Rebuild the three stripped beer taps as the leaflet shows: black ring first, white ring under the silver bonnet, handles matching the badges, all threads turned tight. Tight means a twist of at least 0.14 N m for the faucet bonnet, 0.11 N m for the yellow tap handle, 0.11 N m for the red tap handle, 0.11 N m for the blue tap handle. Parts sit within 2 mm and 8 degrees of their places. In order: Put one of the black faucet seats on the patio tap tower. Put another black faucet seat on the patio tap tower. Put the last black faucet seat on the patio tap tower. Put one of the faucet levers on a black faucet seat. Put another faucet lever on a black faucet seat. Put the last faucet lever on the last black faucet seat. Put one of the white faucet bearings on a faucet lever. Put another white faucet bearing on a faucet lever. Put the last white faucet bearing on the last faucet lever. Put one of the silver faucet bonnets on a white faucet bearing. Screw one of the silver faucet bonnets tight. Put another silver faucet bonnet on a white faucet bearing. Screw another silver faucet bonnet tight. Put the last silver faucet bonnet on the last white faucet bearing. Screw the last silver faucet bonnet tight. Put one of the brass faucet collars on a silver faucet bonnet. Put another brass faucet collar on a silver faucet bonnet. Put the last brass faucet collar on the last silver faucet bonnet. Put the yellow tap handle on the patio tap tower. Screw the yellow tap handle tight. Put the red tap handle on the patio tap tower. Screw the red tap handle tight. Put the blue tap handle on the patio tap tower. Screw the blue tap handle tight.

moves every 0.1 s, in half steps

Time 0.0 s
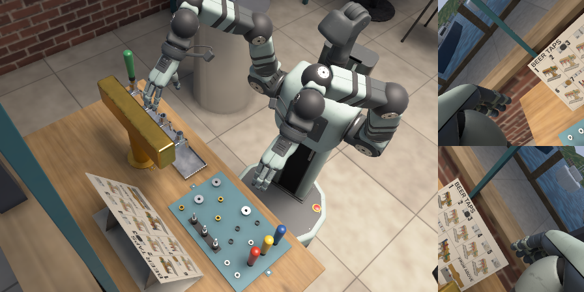C555 R476684421501600501439501421080t513490603i518589604m503590605r489590602e541661471 L544693369501600500562499578080t513510603i518411604m503411605r489410602e621662407

R504498502 L504500502
hold
Ri501500500r500491501
Rm501500500r500464495 L503498499
Ri502500500m502500500r502446473
Rr502457456
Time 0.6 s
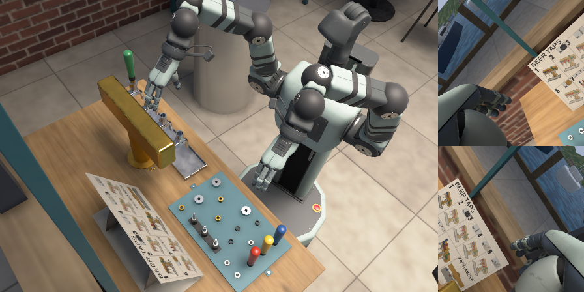C555 R476684421501600501439501421080t513490603i519589604m504590605r489553596e540661472 L544693369501600500562499578080t513510603i518411604m503411605r489410602e621662407

Rr502480461
Rr501497479
hold
Rr500500497
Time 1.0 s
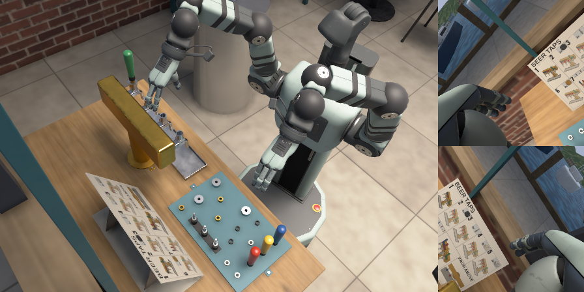C555 R476684421501600501439501421080t513489603i520589604m505590605r492533557e540661472 L544693369501600500562499578080t513510603i518411604m503411605r489410602e621662407

R503494499e497496496 L504494502
R503480499e497482496 L504480502e498482499
R504464502e498466499 L504464502e498466499
R504452502e495460502 L504452502e495460502
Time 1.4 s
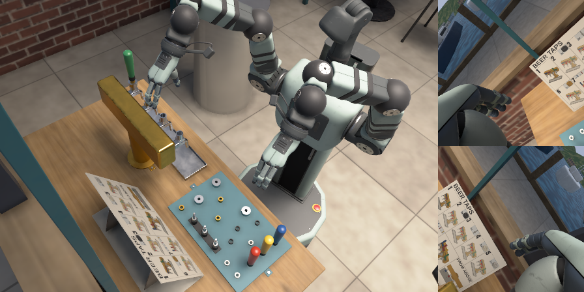C555 R476680421501600501439501421080t513489603i520589604m505590605r492533556e540657472 L544689369501600500562499579080t513510603i518411604m503411605r489410602e621658407

R504446502e486460506 L504446502e490460506
R504450502e487462505 L502450501e491460505
R502456501e496460500 L502456501e496460500
R503462499e503460495 L503464499e501460494
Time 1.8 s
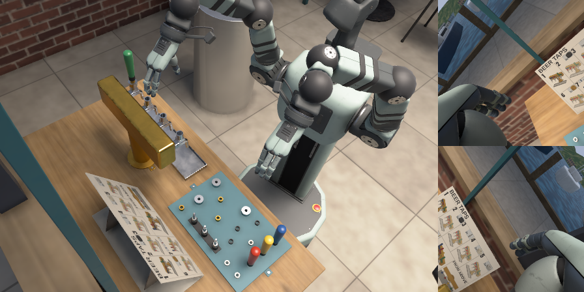C555 R476670421501600501439501421080t513489603i520589604m505590605r492533556e539648473 L544679369501600500562499578080t513510603i518411604m503411605r489410602e620649408

R504474500e511462487 L504476500e506464487
hold
hold
hold
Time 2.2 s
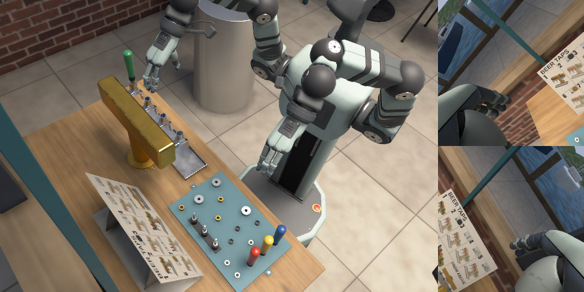C555 R477666421501600501439501421080t513489603i520589604m505590605r492533556e541643471 L545675369501600500562499578080t513510603i518411604m503411605r489410602e621644407

hold
hold
B501502497
B504510485
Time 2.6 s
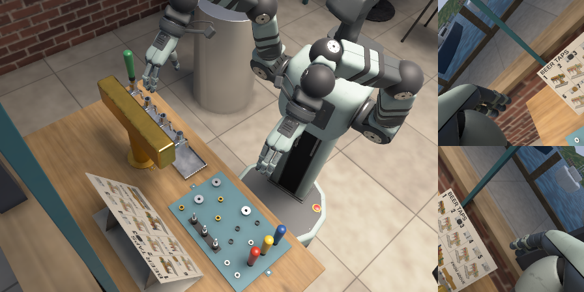C555 R476666421501600501439501421080t513489603i520589604m505590605r492533556e541643471 L544675369501600500562499578080t513510603i518411604m503411605r489410602e621644406

B509523468
B514534452
B518541442
B518542440
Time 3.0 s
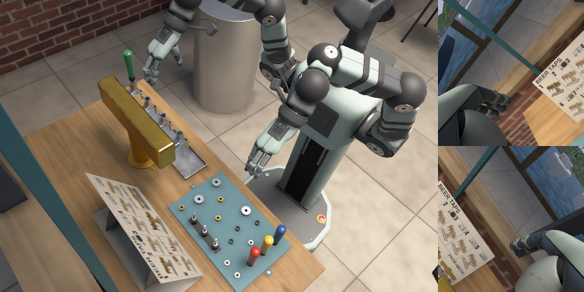C555 R477666427501600501429501430080t513489603i520589604m505590605r492533556e548643468 L538675366501600500572499569080t513510603i518411604m503411605r489410602e619644393

B516539445
B513530457
B508518474
hold
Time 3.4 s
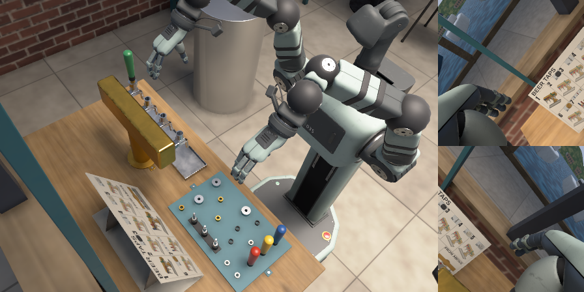C555 R479666431501600501420501440080t513489603i520589604m505590605r492533556e554643464 L531676362501600501581499559080t513510603i518411604m503411605r489410602e614644380

hold
hold
hold
hold
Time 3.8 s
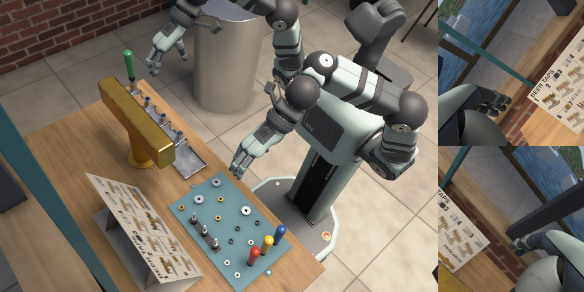C555 R479666433501600500420501440080t513489603i520589604m505590605r492533556e554643464 L531675365501600500581499559080t513510603i518411604m503411605r489410602e615644380

hold
hold
hold
hold
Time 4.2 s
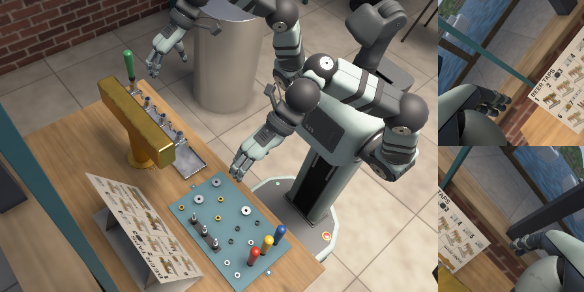C555 R479666432501600501420501440080t513489603i520589604m505590605r492533556e554643464 L531675364501600500581499559080t513510603i518411604m503411605r489410602e614644380

R506510501500498500500t500503501i500495501m500497500 L511498492500496500500
R510528494500494500500t500506501i500491501m500494500e520498481 L519500478500490500500
R513554486500488500500t500509501i500489501m500491500 L534500458500482500500e523492498
R519574483501484503500t500510500i500489500m500490500e533504454 L546500442500474500500e532488502
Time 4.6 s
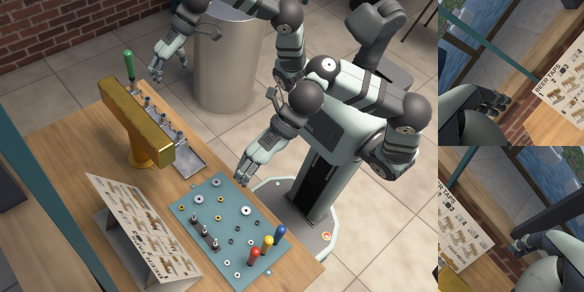C555 R480673431501600501423501436074t513495605i520580606m505584605r492533556e558643460 L534675359501600500576499565080t513510603i518411604m503411605r489410602e617643380

R524590483501480503500t500510500i500490500m500489500e533508454 L556498431499468502500
R526598484499478502500t500511500i500489500m500489500 L560498427499466502500e526494493
R525602481500478500500t500511500i500489500m500489500 L558500426500464500500e521494497
R526602479500480500500t500512500i500490500m500489500e508516461 L557500428500464500500e515496496
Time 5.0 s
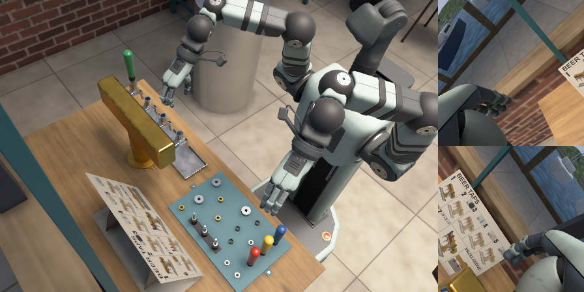C555 R485694427500600500434500424048t513508605i520566606m505570605r492533556e564646449 L546675343501600501557499582080t513510603i518411604m503411605r489410602e624641379

R529600476500482500500t500510500i500496500m500495500e510508480 L558500426500464500500e512498499
R535596475502482501500t500503500i500497500m500495500e508502497 L560498427499464502500e506500501
R538592472502482501500t500503500m500496500e503498504 L560498427497464501500e501500503
R542590469500484500500t500505499i500496499m500496499e496502498 L559498429498466499500e495502497
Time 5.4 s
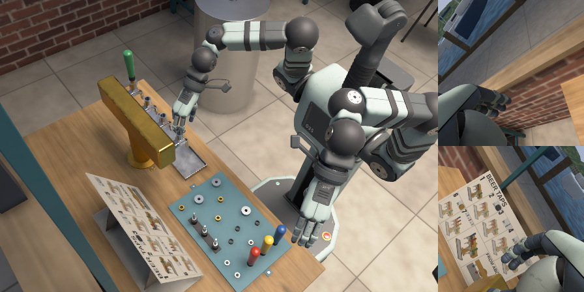C555 R492715420500600500446500416033t513516605i520561606m505563605r492533556e566646447 L559676326500600500532500595080t513510603i518411604m503411605r489410602e626641379

R544590464500486500500t502521494i499489497m500490496r500500498e493502497 L553500432500468500500e487504494
R546588460500488500500t500501500i500500499m500499500r500501500e488502501 L548502439500470500500e487504496
R550582457500490500500i500504501m500502501e485502504 L534500457498478499500e487504498
R552580456500490500500r500500501e479504503 L523498476498488499500
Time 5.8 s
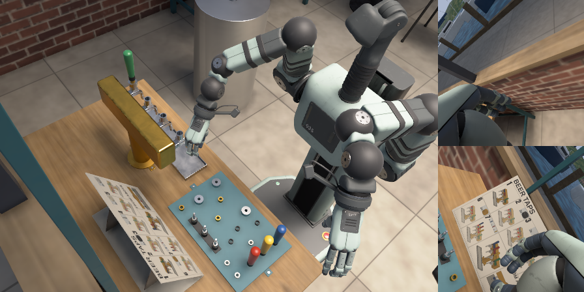C555 R502735411500600500454500411023t513523604i520558604m505559604r492534555e564647447 L568676313500600500511500599080t513510603i518411604m503411605r489410602e624642378

R555576456500492500500e476506499 L511498492500494500500
R557572452499494502500t500498500e471510495 L504498500
R558570448499494502500e468514489
R561570447500496500500e462522482
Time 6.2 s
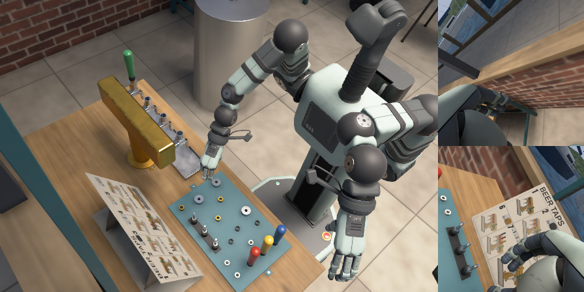C555 R514751400500600500459500409029t513519604i520560605m505561605r492534556e558649446 L570676312500600500509500600080t513510603i518411604m503411605r489410602e624642377

R561570447500496500500e459528475
R561568447500494500500e457536470
R561568447500494500500e455546465
R560568449500496500500e458554458
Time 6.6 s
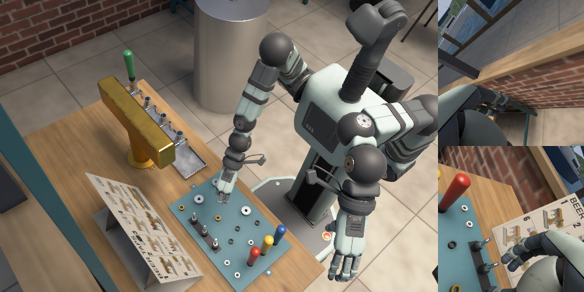C555 R527767388500600501462501408029t513518604i520560605m505561605r492534556e549656440 L570676312500600500509500600080t513510603i518411604m503411605r489410602e624642377

R557574452498496499500e462566450
R550580457497496501500e455578451
R536584471e454584458
R524580483500498500500e460582467
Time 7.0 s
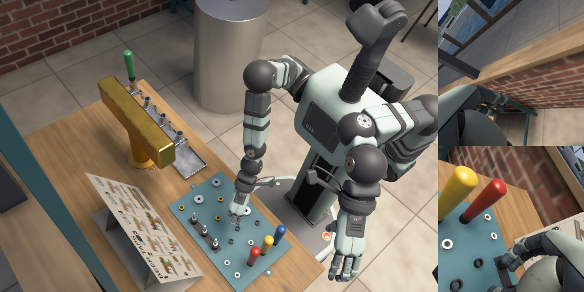C555 R537784378500600500463500407029t513518604i520560605m505561605r492534556e540672430 L570676311500600500509500600080t513510603i518411604m503411605r489410602e624642377

R512560493e467566482
R504536500e477542493
R501516503
hold
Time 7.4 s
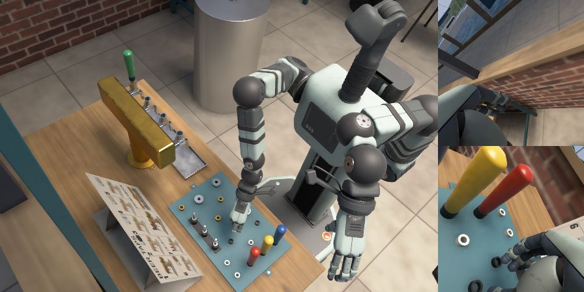C555 R538794377500600500464500407029t513518604i520560605m505561605r492534556e535682427 L570676312500600500509500600080t513510603i518411604m503411605r489410602e624642378

hold
hold
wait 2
R501498503
L502498505
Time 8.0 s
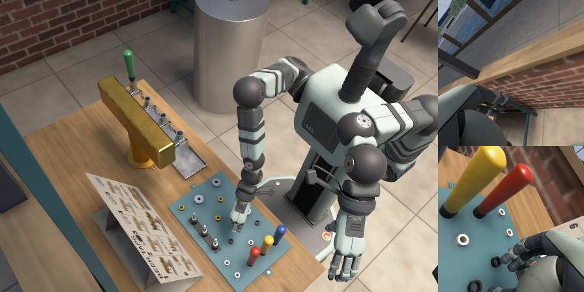C555 R538794377500600500464500407029t513518604i520560605m505561605r492534556e535682427 L570676312500600500509500600080t513510603i518411604m503411605r489410602e624642378

R501496503
hold
R501498503
hold
R501504503
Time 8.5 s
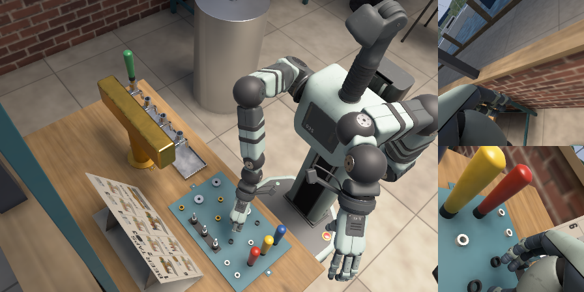C555 R538794377500600500464500407029t513518604i520560605m505561605r492534556e535682428 L570676312500600500509500600080t513510603i518411604m503411605r489410602e624642378

R503512504
R502526505
R504542506
R504546506
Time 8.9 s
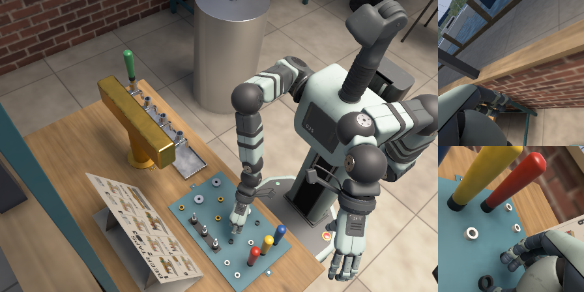C555 R539801378500600500464500407029t513518604i520560605m505561605r492534556e534687426 L570676312500600500509500600080t513510603i518411604m503411605r489410602e624642378

R503538504e488540492
R501528503e481534502
R499518502500500500500e481526506
R501510503e486518506
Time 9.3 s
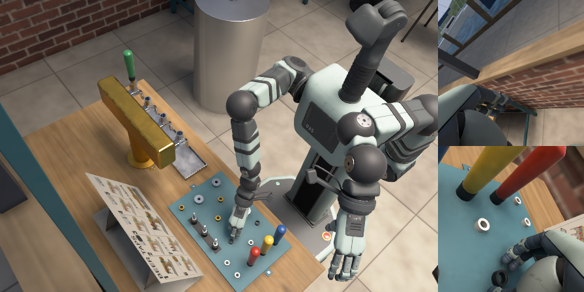C555 R538807378500600501464501407029t513518604i520560605m505561605r492534556e531694425 L570676312500600500509500600080t513510603i518411604m503411605r489410602e624642378

hold
hold
R501500503t500501500i500498500m500499500
R498500504t500504500i500495500m500496500
hold
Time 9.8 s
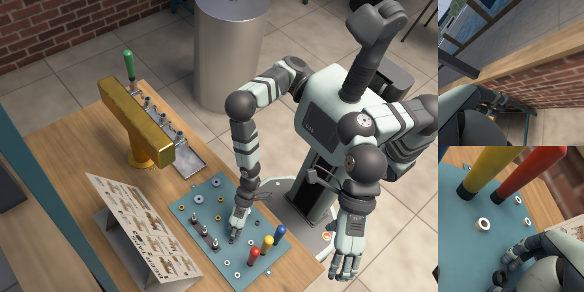C555 R538807378500600500464500407027t513519604i520559606m505559605r492534556e530695426 L570676312500600500509500600080t513510603i518411604m503411605r489410602e624642378

R500500504502498501500t500504500i500494500m500496500
Rt500503500i500494499m500496500
R501500503t500503500i500494499m500496500
Rt500503500i500495500m500496500
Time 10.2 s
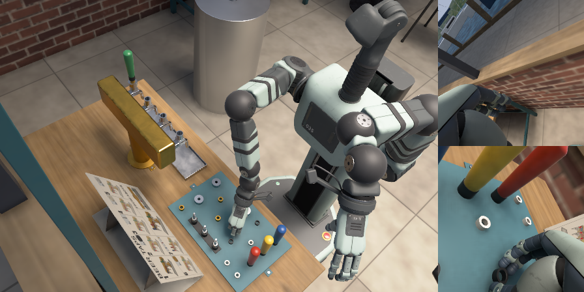C555 R538807379500600501465501406017t513524604i520552605m505554605r492534556e530695426 L570676312500600500509500600080t513510603i518411604m503411605r489410602e624642378

Rt500503500m500496500
Rt500504500i500496500m500496500
Rt500499500i500501500m500496500
Rt500501500i500499500m501500500
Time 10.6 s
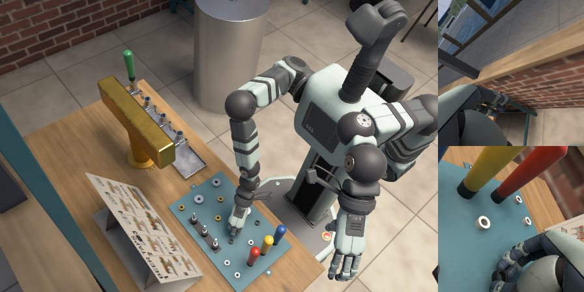C555 R538807379500600501465501406013t513525605i520550606m505550605r492534556e530695426 L570676312500600500509500600080t513510603i518411604m503411605r489410602e624642378

Rt500506498i500497499m500499499r500500499
Rr500500497
Rm500498499
Rt501505499i499497499
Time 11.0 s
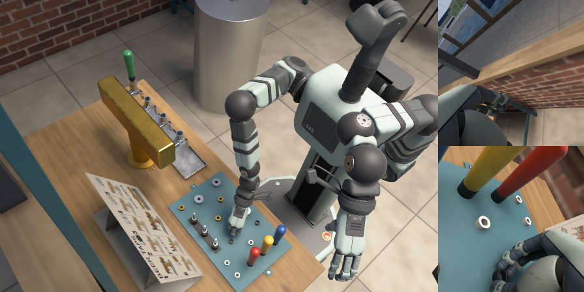C555 R538807379500600501465501406011t512526604i520549605m505551605r492534553e530695426 L570676312500600500509500600080t513510603i518411604m503411605r489410602e624642378

R501498503m500497499r500500498
R501488503
R498474504r500501498
R491452509
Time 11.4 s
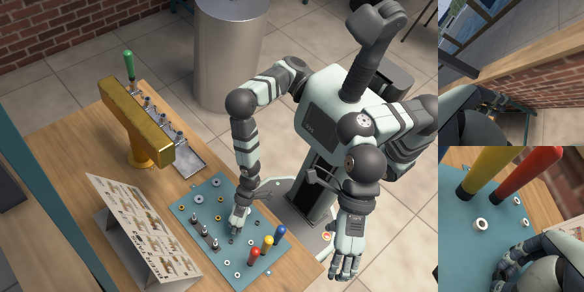C555 R538805379500600501465501406011t513526604i520549605m505550605r492534551e531692427 L570676312500600500509500600080t513510603i518411604m503411605r489410602e624642378

R482434518500498500500
R469426536
R458428551501496498500
R451432556501496498500 L500498504
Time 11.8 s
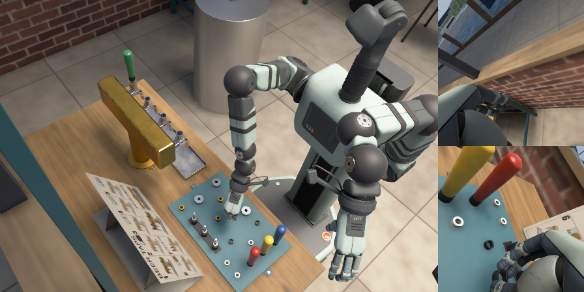C555 R532790386500600501467501406011t513526604i520549605m505550605r492535550e528678437 L570676312500600500509500600080t513510603i518411604m503411605r489410602e624642378

R449432555500496500500
R449432555500496500500
R451432556500496500500
R451434556500496500500
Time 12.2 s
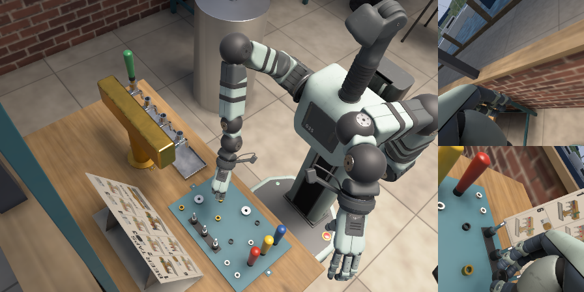C555 R521775398500600501470501405011t513526604i520549605m505550605r492535550e525665457 L570675312500600500509500600080t513510603i518411604m503411605r489410602e624642378

R451434556500496500500
R451432556501496498500
R449432555503496499500
R450432553502496501500
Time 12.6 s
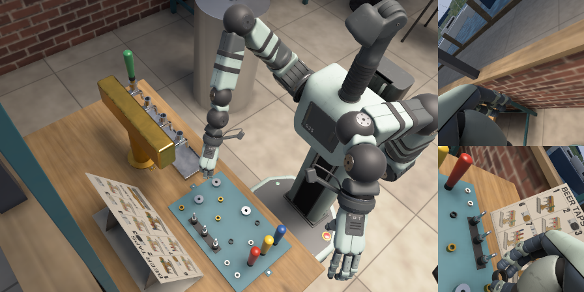C555 R509760410501600501473501404011t513526604i520549605m505550605r492535550e528657477 L570675312500600500509500600080t513510603i518411604m503411605r489410602e624642378

R451434554500496500500
R449434555500496500500
R448436557500496500500e520494565
R446444561500496500500e516500559
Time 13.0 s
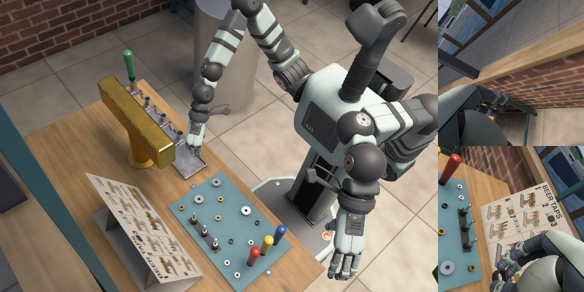C555 R498746422501600500477500403011t513526604i520549605m505550605r492535550e533654494 L570675312500600500509500600080t513510603i518411604m503411605r489410602e624642378

R443452561502496501500e511504545
R444460560503496499500
R451468554501496498500
R466480539
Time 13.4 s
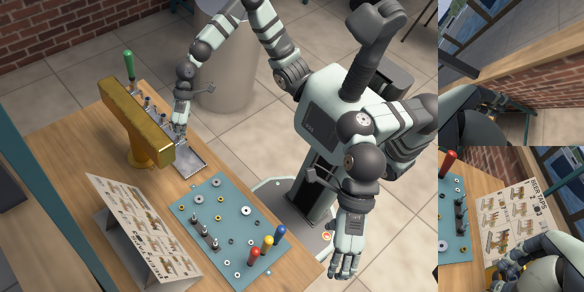C555 R486737436501600501480501402011t513526604i520549605m505550605r492535550e535656503 L569675312500600500509500600080t513510603i518411604m503411605r489410602e624642378

R480490523
R493496510
hold
R504498500
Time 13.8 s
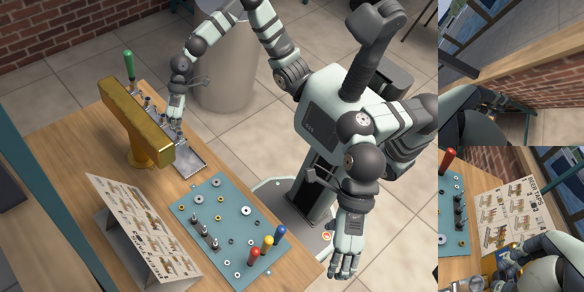C555 R483736439501600501480501402011t513526604i520549605m505550605r492535550e535656504 L569675312500600500509500600080t513510603i518411604m503411605r489410602e624642378

hold
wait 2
R504498497
hold
hold
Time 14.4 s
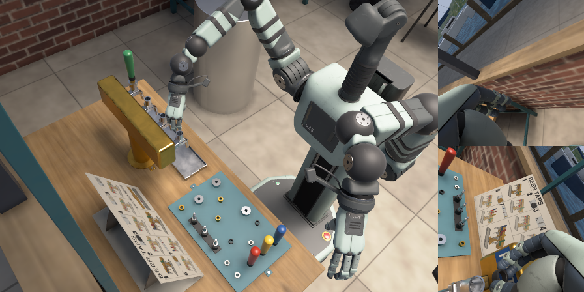C555 R483736438501600501480501402011t513526604i520549605m505550605r492535550e535656504 L569675312500600500509500600080t513510603i518411604m503411605r489410602e624642378

hold
R505512503
R505526503
R505538503500498500500
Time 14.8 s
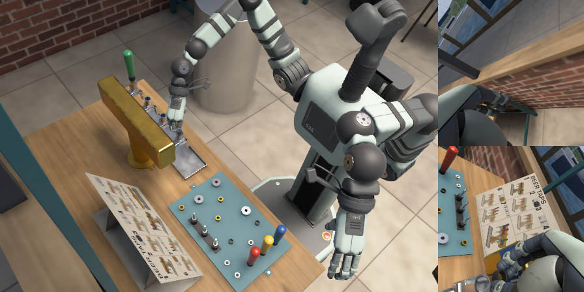C555 R484740439501600501480501402011t513526604i520549605m505550605r492535550e534657504 L570675312500600500509500600080t513510603i518411604m503411605r489410602e624642378

R503544504t502506499r500500499
R504536502
R504522500
R504508500
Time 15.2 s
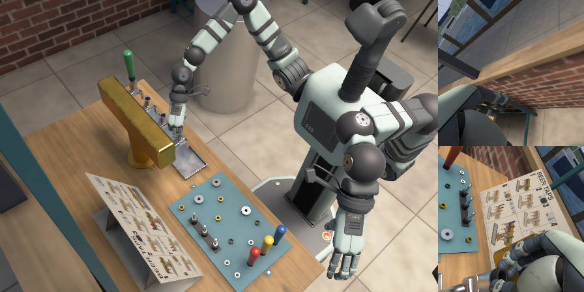C555 R484747439501600501481501402011t514526605i520549605m505550605r492535550e531659503 L569675312500600500509500600080t513510603i518411604m503411605r489410602e624642378

hold
hold
R502502501
Rt500504499m500499500
